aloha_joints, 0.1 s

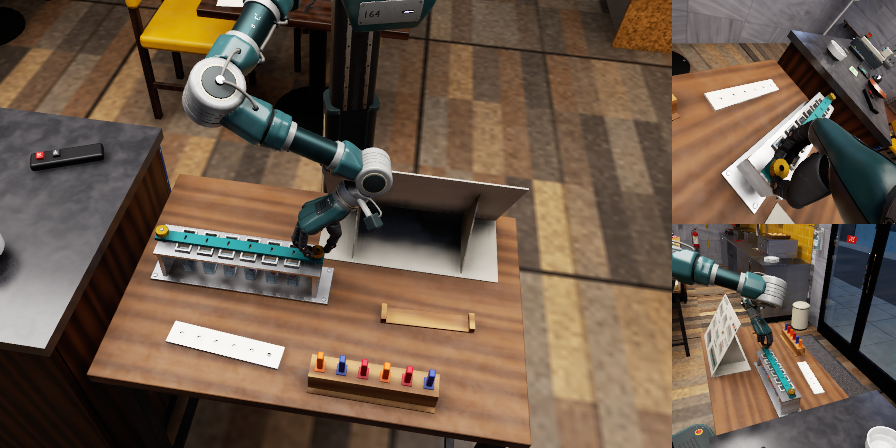R joints 72 36 -109 104 -122 102 -13, 436 -186 130, 0 0 -100, -2 -100 0, 20, tips 14 28 124, 24 63 125, 6 64 124, -10 40 59, -21 40 53. Torso joints 882. Base. Camera 1197 -329 1099, -64 15 -75, 19 98 4
[1.248, 0.635, -1.907, 1.810, -2.134, 1.774, -0.221, 0.21, 0.014, 0.028, 0.124, 0.024, 0.063, 0.125, 0.006, 0.064, 0.124, -0.010, 0.040, 0.059, -0.021, 0.040, 0.053, 0.882, 0.000, 0.000, 0.000]

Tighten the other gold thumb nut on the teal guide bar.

[1.235, 0.604, -1.832, 1.654, -1.882, 1.804, 0.053, 0.05, 0.017, 0.043, 0.120, 0.023, 0.056, 0.123, 0.006, 0.056, 0.122, -0.010, 0.041, 0.057, -0.021, 0.041, 0.052, 0.880, 0.000, 0.000, 0.000]
